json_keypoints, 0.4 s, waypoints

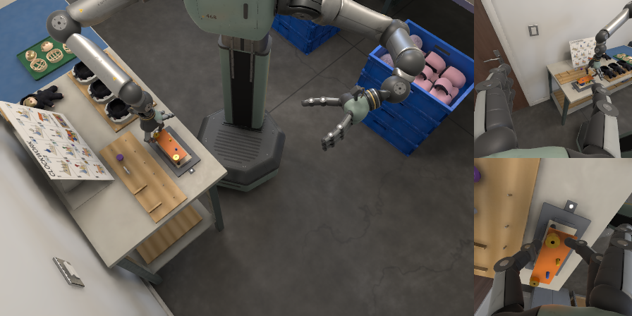R 405 -242 889, 0 0 -100, -99 17 0, 37, tips 0 -28 145, 23 98 133, 0 27 146, -23 102 129. L 438 345 1270, 52 -82 -25, -86 -51 -10, 126, tips 0 76 145, 23 -74 147, 0 -74 147, -23 -74 147. Base. Camera 1007 266 2175, -41 -12 -91, -24 97 -1
{"right": {"points": [404.8, -242.0, 1008.7, 432.9, -246.5, 888.7, 376.9, -236.8, 888.7], "thumb": [0.0, -27.9, 145.1], "index": [23.0, 98.1, 133.1], "middle": [0.0, 26.6, 146.5], "ring": [-23.0, 102.4, 129.2]}, "left": {"points": [375.6, 443.0, 1300.4, 375.1, 307.6, 1263.1, 500.0, 381.9, 1277.8], "thumb": [0.0, 75.7, 144.9], "index": [23.0, -74.1, 146.5], "middle": [0.0, -74.1, 146.5], "ring": [-23.0, -74.1, 146.5]}, "base": [0.0, 0.0, 0.000]}

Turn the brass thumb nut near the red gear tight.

{"right": {"points": [404.4, -242.6, 1008.3, 426.3, -223.6, 888.4, 382.7, -260.2, 888.2], "thumb": [0.0, -27.2, 145.1], "index": [23.0, 102.0, 129.2], "middle": [0.0, 26.1, 146.4], "ring": [-23.0, 102.3, 129.3]}, "left": {"points": [375.5, 442.6, 1300.6, 375.0, 307.2, 1263.2, 500.0, 381.5, 1277.9]}}
